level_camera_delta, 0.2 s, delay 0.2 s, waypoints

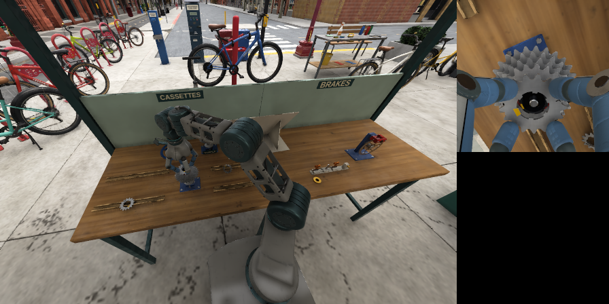R -209 561 463, 1 100 0, 85 0 53, 49, tips 0 -34 158, 35 0 157, 0 34 158, -35 0 158. Base. Head -12 45. Camera 719, 0 71 71, 100 0 0

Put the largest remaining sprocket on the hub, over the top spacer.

R500504501500500500485t500509497i487500495m500487495r514500495 B500500500
